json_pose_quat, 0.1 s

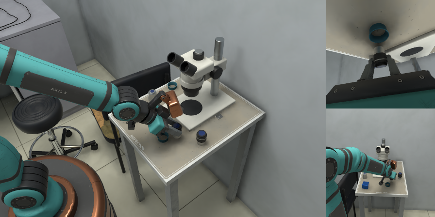R 618 37 55, 69 5 -73, -7 100 0, 35. Camera 516 -572 777, 7 70 -71, 99 -16 -5
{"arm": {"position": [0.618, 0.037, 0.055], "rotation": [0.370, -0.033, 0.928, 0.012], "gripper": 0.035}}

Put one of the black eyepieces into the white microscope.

{"arm": {"position": [0.607, 0.045, 0.108], "rotation": [0.438, -0.041, 0.898, 0.014], "gripper": 0.023}}
